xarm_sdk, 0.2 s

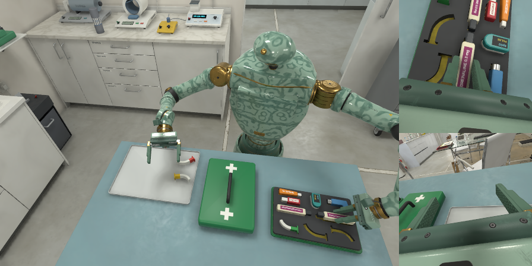R 617 -312 162, 88 41 -23, 42 -91 0, 110. L 541 381 51, 12 -67 -73, -98 -18 0, 25. Base. Camera 1100 92 931, -63 -30 -72, -39 92 -4
right.set_servo_cartesian([616.6, -311.7, 162.3, -179.6, -76.8, 24.6])
right.set_gripper_position(850)
left.set_servo_cartesian([541.4, 380.9, 51.5, 179.8, -43.0, -79.7])
left.set_gripper_position(193)
base.move(0.0, 0.0, 0.0)

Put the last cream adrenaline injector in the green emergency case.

right.set_servo_cartesian([616.5, -311.8, 162.4, -179.5, -76.9, 24.6])
left.set_servo_cartesian([541.4, 380.8, 46.8, 179.8, -43.0, -79.7])
left.set_gripper_position(117)
base.move(-0.1, 0.2, 0.0)
